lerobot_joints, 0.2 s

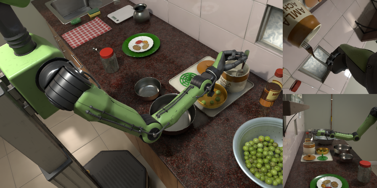R joints 24 20 78 -2 -75, 720 -371 236, 72 -67 17, 67 74 5, 0, tips 11 41 123, 24 50 124, 8 52 127, -10 38 59. Torso joints 769. Base. Camera -9 -661 894, 36 55 -76, 73 -67 -15
{"j1.pos": 23.5, "j2.pos": 20.2, "j3.pos": 77.6, "j4.pos": -2.0, "j5.pos": -74.8, "grip.pos": 0, "thumb_x.pos": 11.0, "thumb_y.pos": 40.9, "thumb_z.pos": 123.4, "index_x.pos": 24.3, "index_y.pos": 49.6, "index_z.pos": 124.1, "middle_x.pos": 8.1, "middle_y.pos": 52.0, "middle_z.pos": 127.0, "ring_x.pos": -10.0, "ring_y.pos": 38.1, "ring_z.pos": 59.0, "t1.pos": 768.7, "forward.pos": 0.0, "left.pos": 0.0, "turn_left.pos": 0.0}

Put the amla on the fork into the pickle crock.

{"j1.pos": 20.3, "j2.pos": 24.3, "j3.pos": 80.7, "j4.pos": -2.0, "j5.pos": -70.4, "grip.pos": 0, "thumb_x.pos": 19.0, "thumb_y.pos": 70.9, "thumb_z.pos": 108.2, "index_x.pos": 20.0, "index_y.pos": 37.7, "index_z.pos": 118.1, "middle_x.pos": 4.0, "middle_y.pos": 35.0, "middle_z.pos": 116.7, "ring_x.pos": -10.0, "ring_y.pos": 38.0, "ring_z.pos": 58.9, "t1.pos": 768.7, "forward.pos": -0.2, "left.pos": 0.0, "turn_left.pos": 0.0}
